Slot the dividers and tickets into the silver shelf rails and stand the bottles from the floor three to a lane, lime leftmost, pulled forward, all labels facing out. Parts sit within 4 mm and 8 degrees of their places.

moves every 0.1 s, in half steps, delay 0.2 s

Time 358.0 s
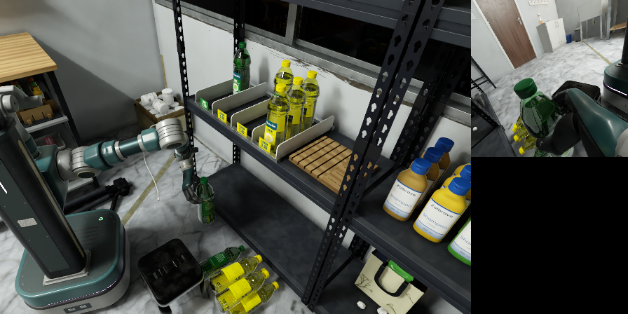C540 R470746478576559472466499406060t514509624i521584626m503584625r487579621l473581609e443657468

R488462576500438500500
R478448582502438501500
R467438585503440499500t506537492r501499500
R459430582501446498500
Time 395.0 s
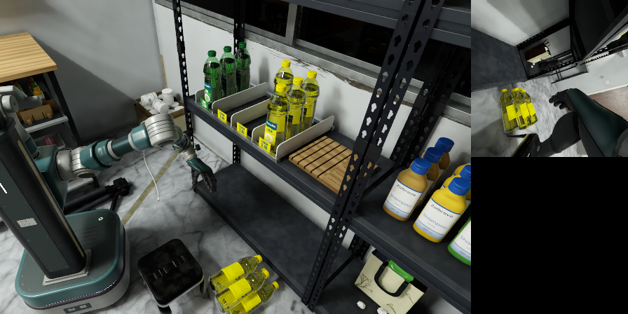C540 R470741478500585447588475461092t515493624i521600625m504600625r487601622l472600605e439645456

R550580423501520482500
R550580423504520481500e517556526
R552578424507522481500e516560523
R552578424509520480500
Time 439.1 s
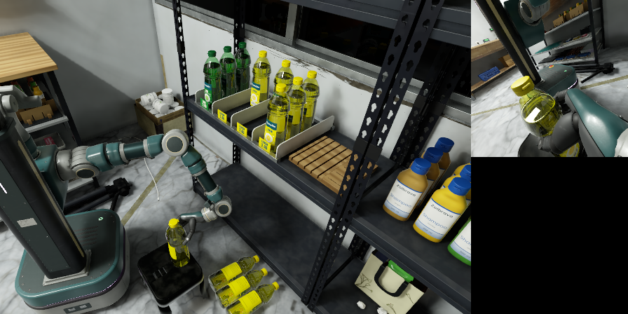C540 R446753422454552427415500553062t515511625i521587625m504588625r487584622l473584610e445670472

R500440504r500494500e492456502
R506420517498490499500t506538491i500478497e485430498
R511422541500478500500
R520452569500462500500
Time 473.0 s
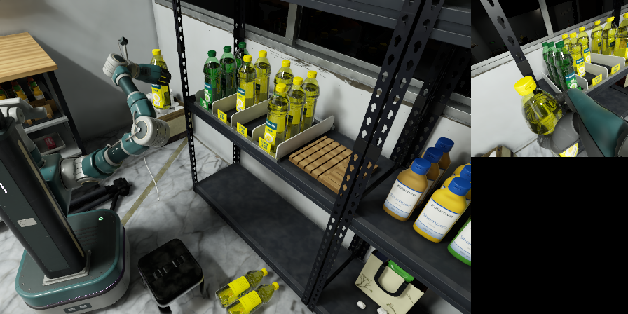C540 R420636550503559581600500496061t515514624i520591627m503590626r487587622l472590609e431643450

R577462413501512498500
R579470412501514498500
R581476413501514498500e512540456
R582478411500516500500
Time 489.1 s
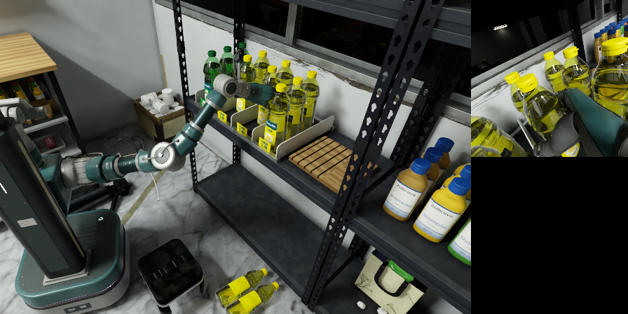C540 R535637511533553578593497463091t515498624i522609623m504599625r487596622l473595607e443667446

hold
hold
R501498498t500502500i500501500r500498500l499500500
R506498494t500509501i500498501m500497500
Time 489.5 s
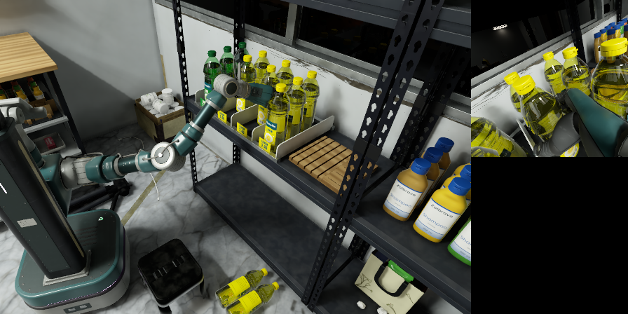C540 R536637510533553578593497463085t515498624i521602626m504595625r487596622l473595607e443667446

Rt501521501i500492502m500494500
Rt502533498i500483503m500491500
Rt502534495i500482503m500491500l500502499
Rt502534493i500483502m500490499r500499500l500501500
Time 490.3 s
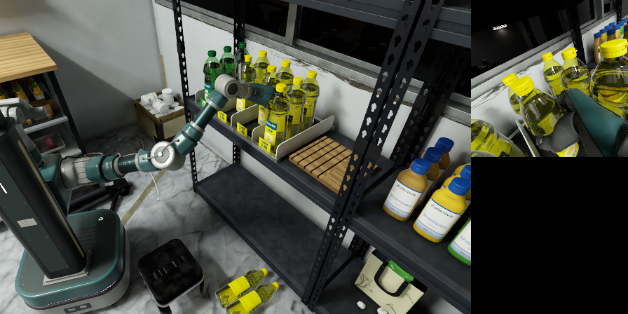C540 R537637510533553578593498463065t515511625i521594627m504588625r487593622l472594608e443667447

R491478499m500487499
R489472498
R490476497t507531493r500495500
R491478495
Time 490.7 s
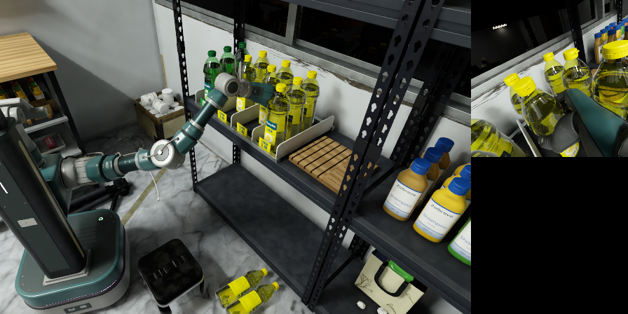C540 R536636510532553578593498463062t512514625i520592627m503591625r487590622l472592608e442664448

hold
hold
R496494500r500499500
hold
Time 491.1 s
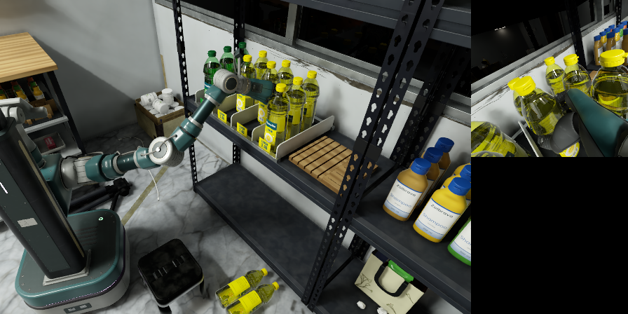C540 R535633510533553578593498463062t514514625i520591627m503591625r487588622l472592608e442663448

hold
Rt506531493r500497500
hold
hold
R494498503r500499500
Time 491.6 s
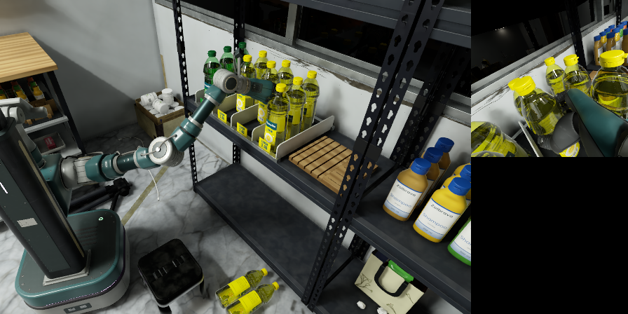C540 R535633510533553578593498463062t514514625i520591627m503591625r487589622l472592608e442662448

R491504507
R490508508
R493508505
R494508503e508520507
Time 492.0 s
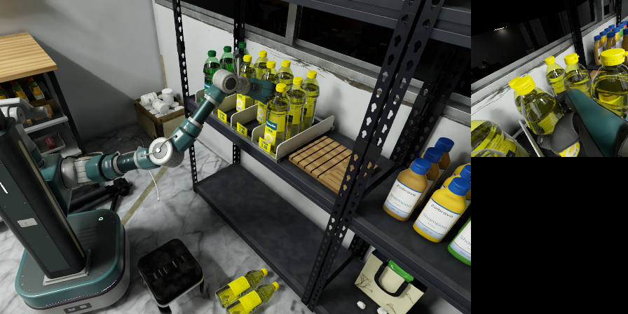C540 R535634511533553578593498463062t514514625i520591627m503590625r487589622l472592608e442664447

R496506500e506518506
R497504501t507537489i500480498m501479497r500495500l500497501
R498504499t505529493i500487499m501485498r500496500
Rt501510499i500496500m500495500r500499500l500499500
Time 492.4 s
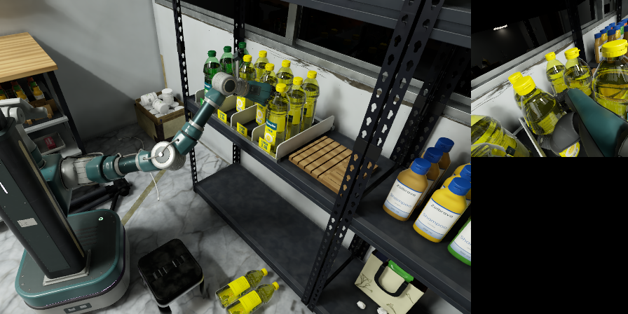C540 R534637512533553578593498463062t514514625i520591627m503590625r487589622l472592608e443667447

Rt499500500i500502501m500502500r500502500l500503499
Rt499499500i500502501m500503500r500503500l500504499
Ri500502501m500502500r500504500l500504499
R497500501t500499500i500501501m500502500r500504500l500503499
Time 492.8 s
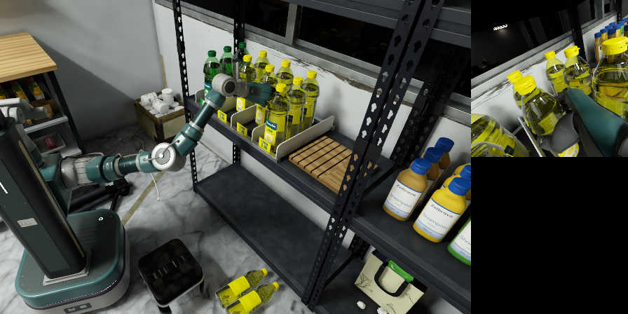C540 R534637512533552578593497463066t514511625i520593627m503591625r487588622l472591608e444668447

Rt500495500i501505499m500505500r500506500l500505498
Rt501487499i501506498m501507500r501507500l500505498
Rt501485499i502508498m501504500r501504500l500503499
Rt501492499i502510497m501500500r501500500l499500500
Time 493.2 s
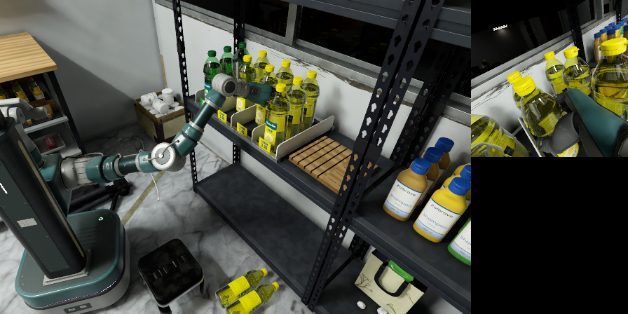C540 R534637511533552578593497463075t514507625i520598627m503596625r487595622l473596606e444668447

Rt500499500i502509497m500497500l500499501
Rm500497500
Rt500502500i499500500
Rt500501500i499497501
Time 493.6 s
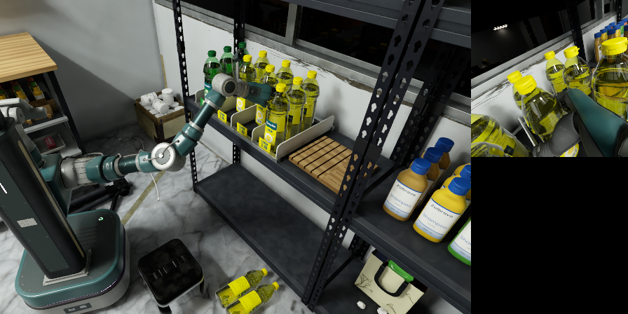C540 R534637512533553578593497463091t515497624i522608623m504596625r488596622l472597606e444668447

Ri499496502
Ri500496501
Rt500497500i500499500m500503500r500503500l499504498
R500498500
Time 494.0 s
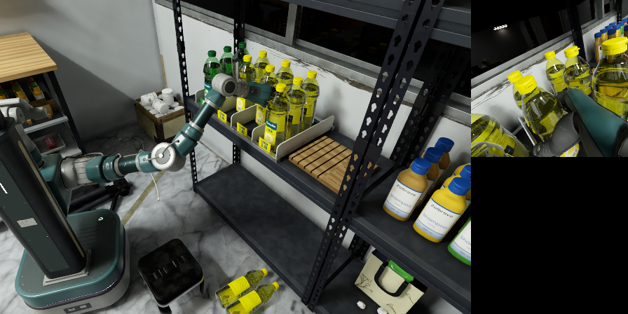C540 R534637512533553578593497463088t515498624i521606624m504595625r488596622l473595607e444668447

R500498500
R501498498
R503498499i500504499
Ri500505498
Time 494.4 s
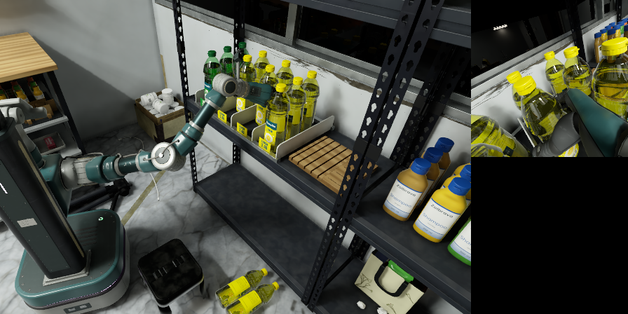C540 R535637511533553578593497463090t515495624i521602625m504598625r488599622l473596606e443668447

Ri500503499
Ri501500500
Ri500499500
Rt500504500i500499500m500498500r500498500l500499500
R497500498i500498500m500496500r500496500
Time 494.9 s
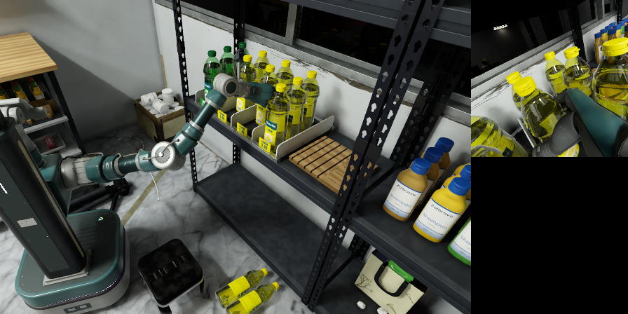C540 R535637511533553578593497463090t515495624i521602625m504598625r488599622l473596606e443667447

R495500497t500508501i500501500m500498500r500497500l499501500
Rt500518502i500495501m500497500r500499500
Rt501532499i500488502m500493500
Rt502537495i500482502m500489500r500498500l499500500
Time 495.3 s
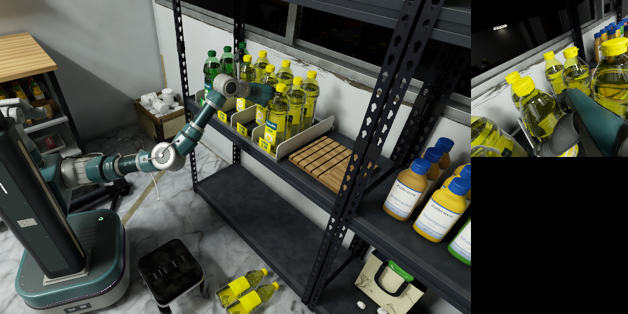C540 R535637511533553578593497463080t515502625i521598627m504595625r488596622l473594608e443668447

Ri500483501l500499500
Rt502533493i500481500m500493499r500496500l500498501
R497498501t502534493m500493499r500496500l500499500
R497490501t502533492i500482499m500491499r500496500l500499500
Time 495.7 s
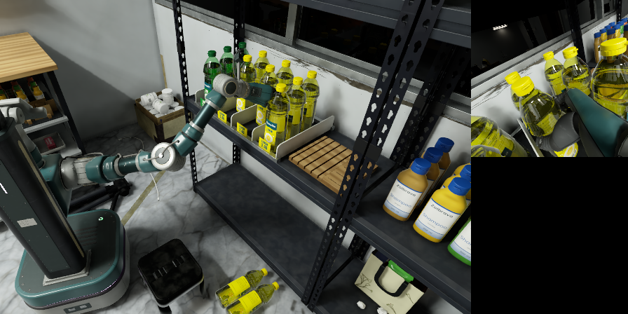C540 R535637511533553578593498463065t515511626i521593628m504588626r488594622l472592608e443668447

R496480500t502535490i500478498m501483498r500493500l500494501
R494478499i500478498m501482498r500493500l500494501
R492478498
R493484496t508536490i500481498
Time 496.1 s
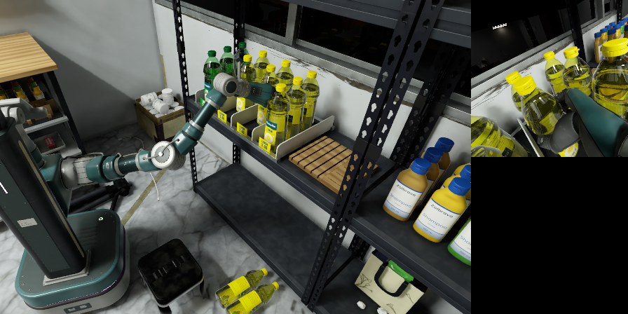C540 R535637511532553578593498463062t512514625i520590627m503590625r488589622l473590609e443666447

R493484496
hold
hold
hold
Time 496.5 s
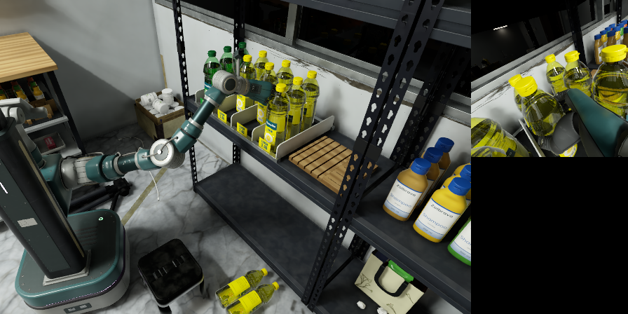C540 R534634511533553578593498463061t513513624i520589626m503589625r488586622l473585609e442664448

R498500496
R496504495
R496506495
R495506497
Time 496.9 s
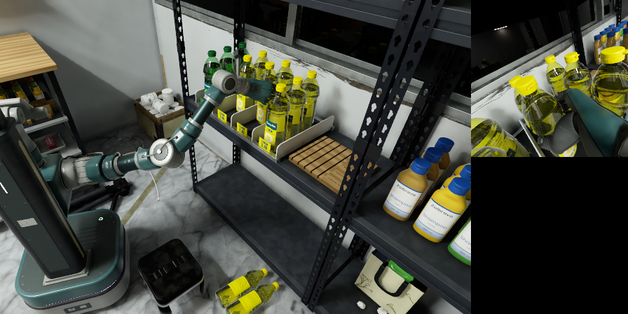C540 R534634511533553578593497463061t514513624i520589626m503589625r488586622l473585609e442665447

R497504498
R497506501t505528495i500485500m501488499
Rt502510499i500495500m500496500r500499500
Rt500499500i500501500m500501500r500501500
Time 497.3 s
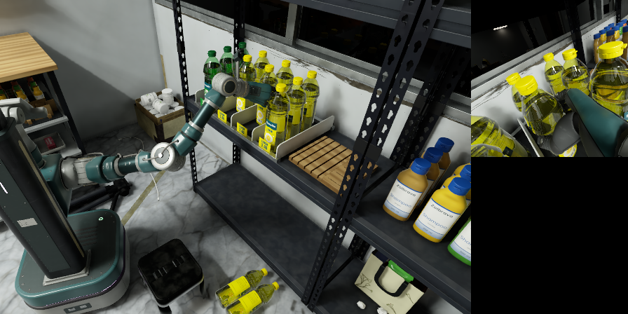C540 R534637510533553578593497463061t514513624i520589626m503589625r488586622l473585609e443668446

Rt500499500i500501500m500501500r500502500l500502500
Rt500499500i500502500m500502500r500502500
Rt500499500i500502500m500502500r500503500l500503500
Rt500495499i500505500m500505500r500506500l500504499
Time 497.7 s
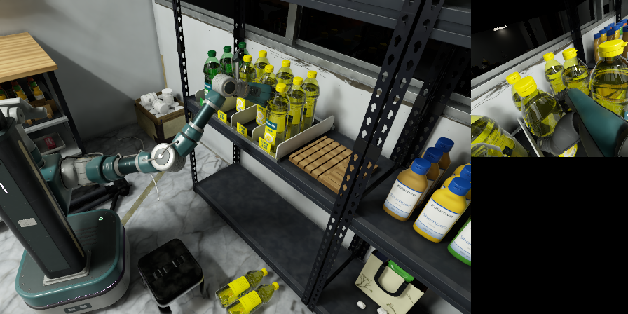C540 R534636510533552578593497463067t514510625i520592626m503591626r488588622l473587609e443668446

Rt501486499i501511499m501511499r500510500l500506498
Rt501488500m501508500r500507500l500506498
Rt501493500i501503500m501502500r500502500l500505498
Rt501496500i500501500m500501500r500502500l500505498
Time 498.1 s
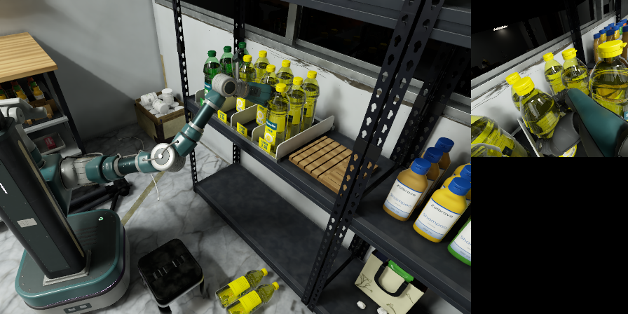C540 R534637510533553578593497463085t514501624i521602625m504600625r487596622l473593608e443668446

R500498500i500499500m500499500
R503498499i500498500m500498500
R503498499i500496500
R501498498i500496500
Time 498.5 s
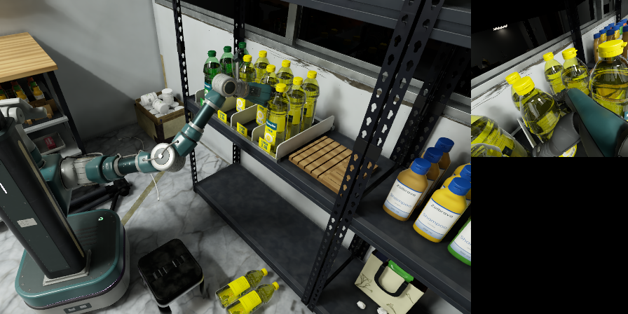C540 R534637510533553578593497463092t515495624i521603625m504601625r487599622l473598606e443667446

hold
R498498499
hold
hold
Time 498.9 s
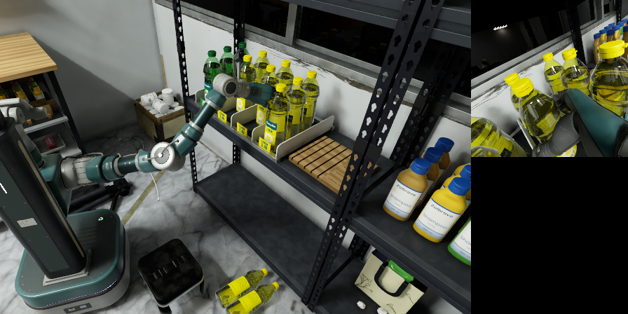C540 R535637510533553578593497463089t515494624i521598625m504599625r487599622l472599605e443667446

R490474489t500499500i500502500m500501500r500502499l500501499
R480448479
R463426464r500501500
R448422458497500501500
R424446463495500501500e486486464
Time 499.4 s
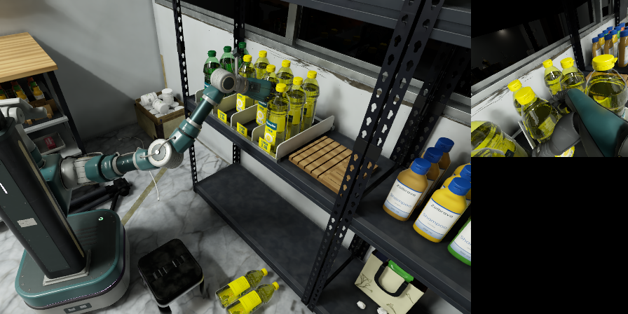C540 R532629507533553578593497463092t515493624i521600625m504600625r487601621l473597606e442663446

R406486475492500502500
R401528491487498502500
R400554504483496502500
R403570515482494503500
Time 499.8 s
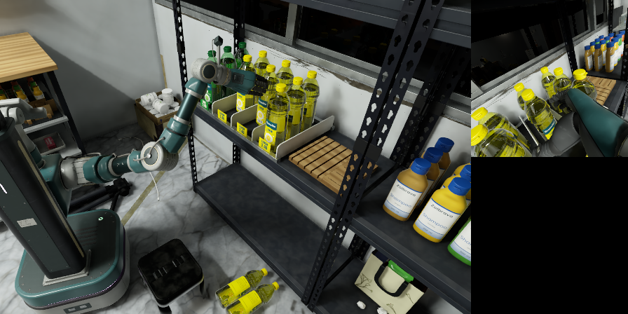C540 R513623500533558575593496463092t515493624i521600625m504600625r487601622l473596606e439662434

R404576518481492505500
R406578522478492506500e502536476
R409580521479494504500e503532483
R412584523479494504500e502528485
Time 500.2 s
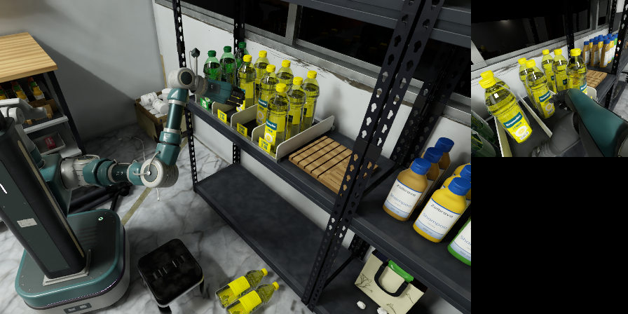C540 R495637502529567569594494466092t515493624i521600625m504600625r487601622l473596606e439669427

R418588522476494505500e502522489
R425594517472494504500e500518488
R436600511468496502500e498512487
R450606506467498501500e497508489
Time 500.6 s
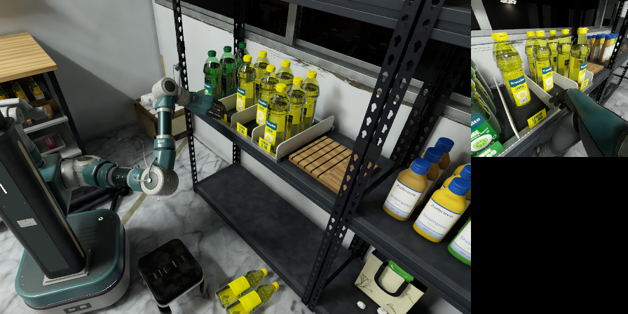C540 R475659507525579556595491471092t515493624i521600625m504600625r487601622l473596606e439675423

R464612502462498501500e496500491
R478614494458500501500e496492495
R491614488457502498500e497490501
R506614485455502497500e499486506
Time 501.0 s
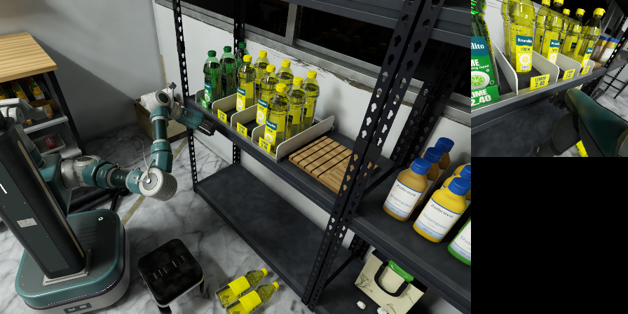C540 R467683506524592532596484475092t515493624i521600625m504600625r487601622l473596606e438675421

R515614483454504496500e502478517
R524612479452504495500e504474528
R532610477450506494500e504452541
R541608473451506492500
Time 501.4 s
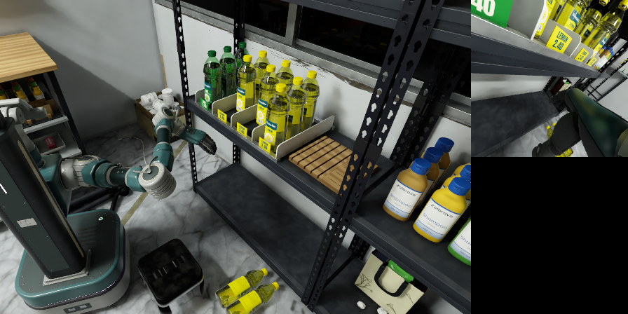C540 R470709501526596499595474480092t515493624i521600625m504600625r487601622l473596606e438671424

R545606471451506492500e511464576
R549604468453508493500e515478590
R551602468454508492500e519504594
R551602465457508491500e522530589
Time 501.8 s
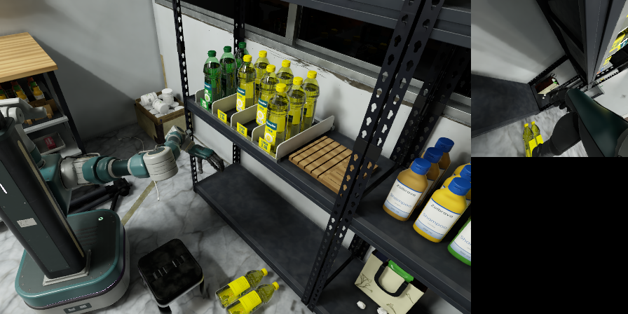C540 R480732493529588463592464487092t515493624i521600625m504600625r487601622l473596606e441663439

R547602463461508491500e521548587
R548600458464510490500e518558585
R548600454468512491500e513570584
R544598449473514491500
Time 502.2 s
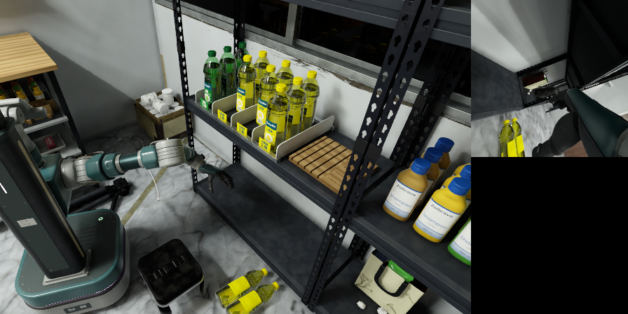C540 R490751485530573438590457493092t515493624i521600625m504600625r487601622l473596606e444668453

R540596444480516491500
R539592437487518490500
R536590431495520488500
R529584422506524485500
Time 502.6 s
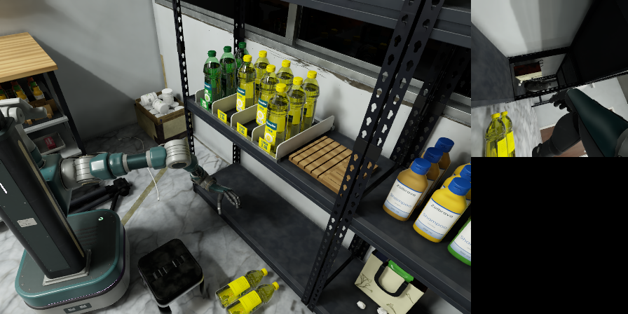C540 R501774470525556421585449491092t515493624i521600625m504600625r487601622l473596606e446688474

R523576414516526484500
R514564404531530483500
R507558397542532480500
R503556395545532478500
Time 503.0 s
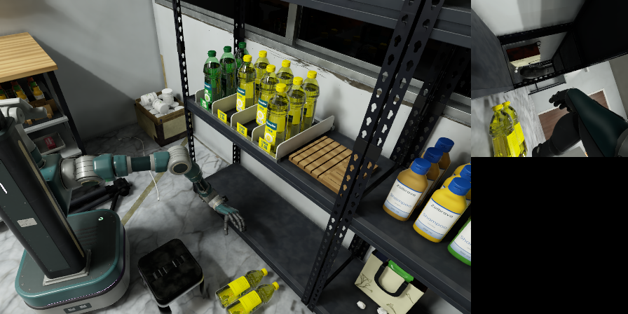C540 R505790454518560422577442474092t515493624i521600625m504600625r487601622l473596606e444700480

R502558397544532480500
R502560406540528484500
R502560418533522487500
R503558432524516491500
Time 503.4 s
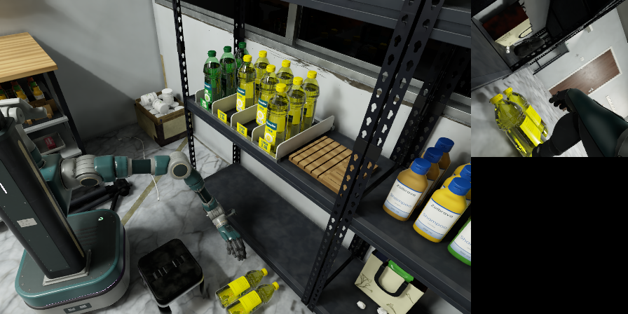C540 R506803432513579440558445440092t515493624i521600625m504600625r487601622l473596606e443706480

R504550449516510493500
R503540467
R502528480503502499500
R500516488
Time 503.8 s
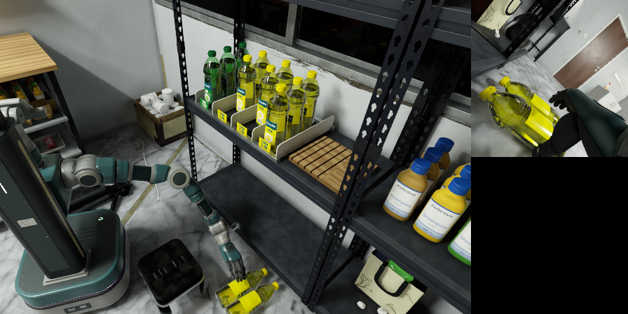C540 R507817418513586452548452427092t515493624i521600625m504600625r487601622l473596606e441721476

R500506493501500498500
hold
hold
hold
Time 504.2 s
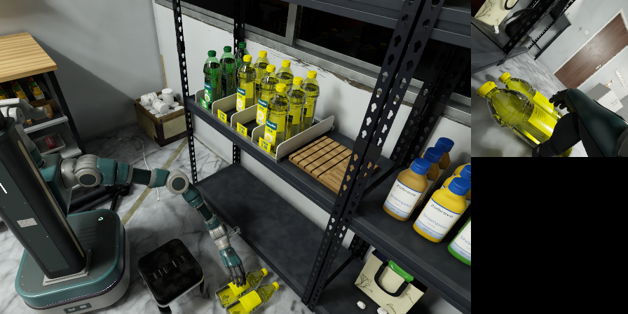C540 R507819417514587452547452426092t515493624i521600625m504600625r487601622l473596606e440725474

hold
hold
R500496500
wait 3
R503518495
R506538485500498500500t500504500i500496500m500497500r500498500l499501500
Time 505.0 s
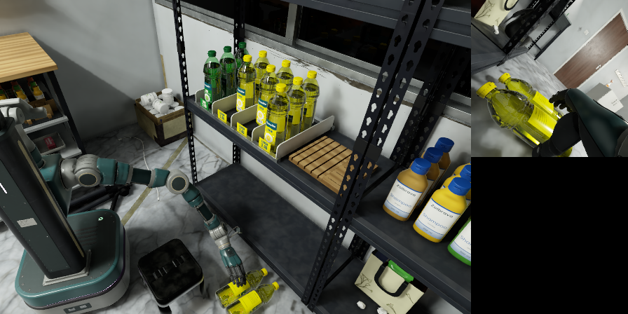C540 R508819417514587452547452426092t515493624i521600625m504600625r487601622l473596606e440724474

R505548480t500505501i500497501m500499500r500496500
R505540480501498498500t500513502i500493501m500497500
R502528485t500503500i500499500m500499500
R501516491t500508500i500496500m500498500r500495500l500496502
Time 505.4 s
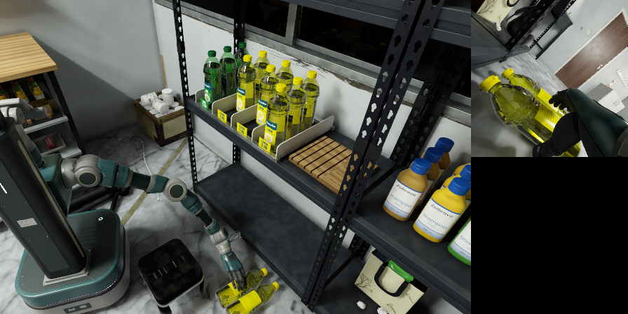C540 R509827414514587453548452426085t515498624i521597626m504598625r487598622l473597606e435737466

R500504496t500497499i500500499m500498500r500499500l500499500
Rt500502500i500494500m500493500r500494500l500495502
Rt500507500i500490500m500488500r500501500l500492502
Rt500510500i500494500m500488500r500501500l500489502
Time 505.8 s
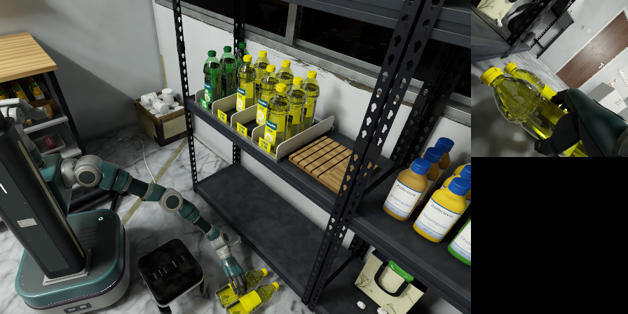C540 R510830412515587453548452427076t515504625i521593626m504596625r487594622l473595607e433741463

Rt499505500i500502500m500502500
Rt500513500i500493501m500497500r500499500l500501500
Rt501528497i500484500m500492499r500497500
Rt502537493i500477498m500487498r500495500l500501500
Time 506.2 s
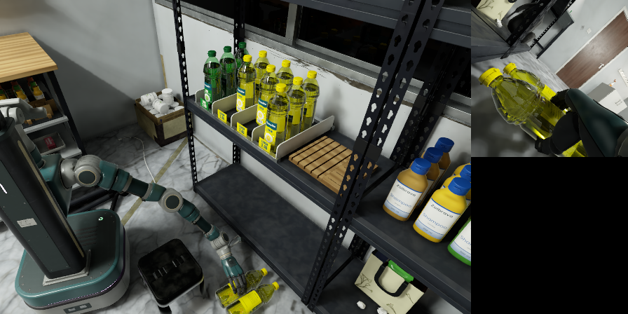C540 R510830412515587453548452427069t515506625i521590625m504590626r487595622l473585609e433741463

R498498499r500495500l500498501
R500496500t503537492i499476498m500486499r500495500
R503480502t503537492r500495500
R508460507
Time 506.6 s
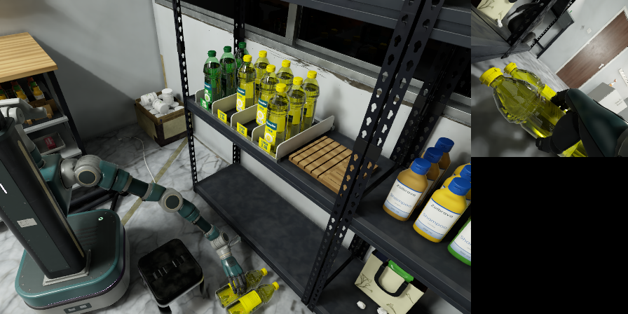C540 R510830412515587453548452427064t515509625i521588625m504590625r487591622l473587610e433741463

R517426510i500479498r500496500
R521396515t501540491m501490498l500501500e537410556
R518390517500498493500e530396555
R507402516502496485500e528400535
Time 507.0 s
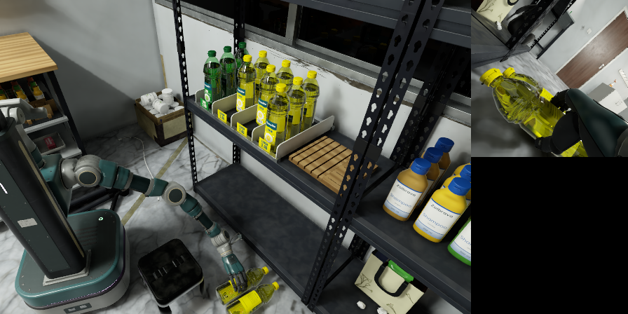C540 R512821413515587453548452426064t517508625i521586626m504587626r487588622l473586610e439727472

R496424511505496480500e521416519
R489438510505494475500
R486446508506494474500
R484448507506492471500
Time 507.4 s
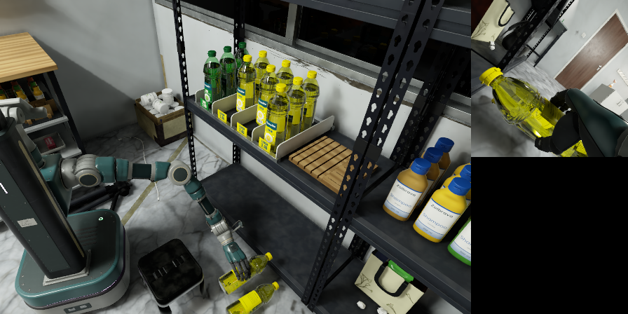C540 R513803416526586456545449426064t517508625i521586626m504587625r487589622l473587610e444708477

R482448508508492467500
R477450507510492464500t500540491r501497500l500501500
R475444506510490459500
R471442506512488456500
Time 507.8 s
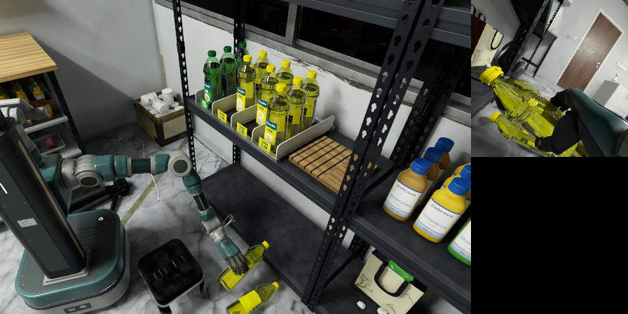C540 R510794418547580462537444426064t516508625i521586626m504587625r487589622l473587610e445698477

R467440509515488451500
R461436507517488447500
R451432504520486447500
R442430501522486446500
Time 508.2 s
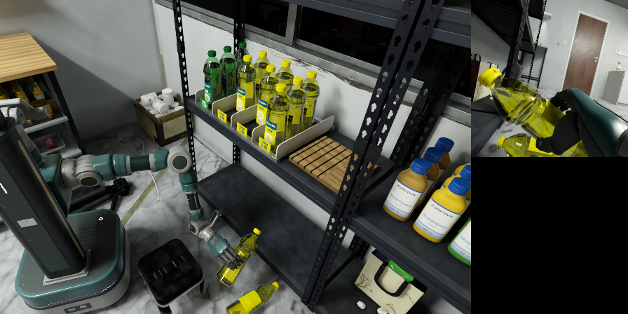C540 R505782420574562475523441423064t514508625i521586626m504587625r488589622l473587610e445694476

R429430495528488452500
R417432491531490458500t505540491r500496500l500501500
R407436485535490467500
R399444483536490477500
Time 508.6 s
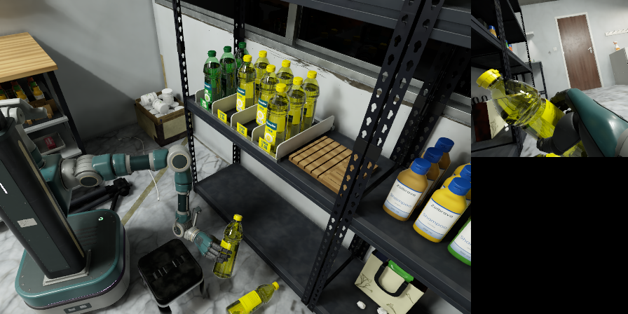C540 R492767421594534491510450414064t512508625i521586626m504588625r488589622l473587610e445692476

R393450477539492485500t507540492i499481498
R392458474539492493500
R400470476535492495500
R413482479532492498500
